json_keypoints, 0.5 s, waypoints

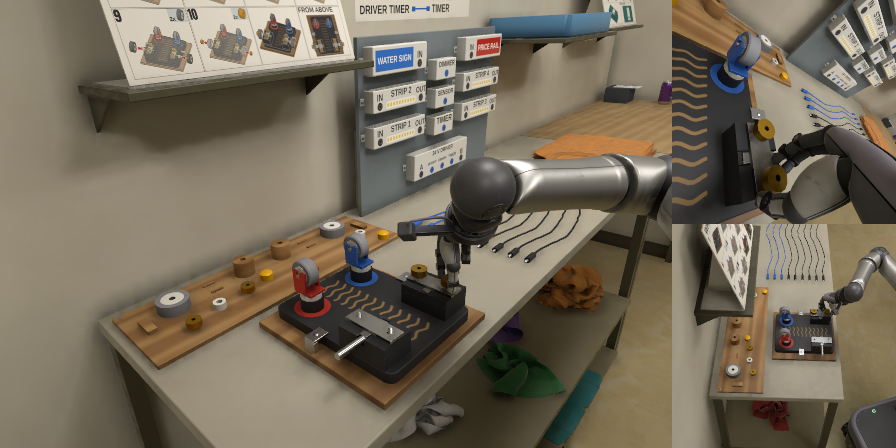R 350 -335 77, 0 0 -100, 35 -94 0, 30, tips 12 18 105, 21 61 106, 5 60 105, -8 35 51. Base. Camera 247 249 426, 40 -82 -40, -91 -42 -5
{"arm": {"points": [350.3, -334.3, 197.0, 341.6, -311.4, 76.9, 358.9, -357.9, 77.0], "thumb": [12.4, 18.4, 104.6], "index": [20.5, 60.8, 105.9], "middle": [5.2, 60.5, 105.5], "ring": [-8.3, 34.5, 51.4]}, "base": [0.0, 0.0, 0.000]}

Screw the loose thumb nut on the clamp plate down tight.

{"arm": {"points": [349.7, -334.1, 196.7, 325.0, -328.6, 76.8, 373.5, -340.0, 76.7], "thumb": [12.6, 18.2, 104.7], "index": [20.5, 61.4, 105.9], "middle": [5.2, 60.4, 105.5], "ring": [-8.3, 33.5, 55.4]}, "base": [-0.2, 0.0, 0.000]}
